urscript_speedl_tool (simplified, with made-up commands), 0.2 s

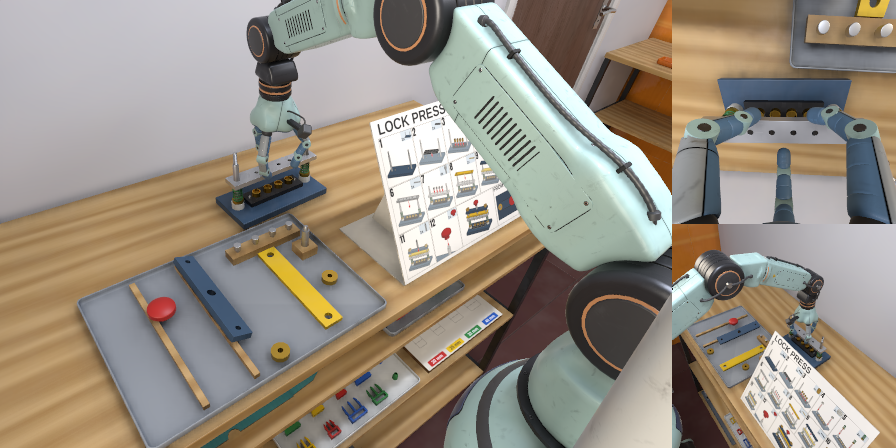R -80 511 798, 0 100 2, -98 1 -21, 60, tips 0 -38 147, 33 19 147, -33 19 147. Base. Camera 612, 6 64 77, 100 -9 0

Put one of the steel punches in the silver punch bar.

speedl(in_tool([0.047, 0.026, -0.121, 0.00, 0.00, 0.00]), a=5)
rq_move(162)
set_thumb([0.000, 0.029, -0.002])
set_index([-0.024, -0.015, 0.000])
set_middle([0.028, -0.015, 0.000])
set_base([0.000, 0.000, 0.00])
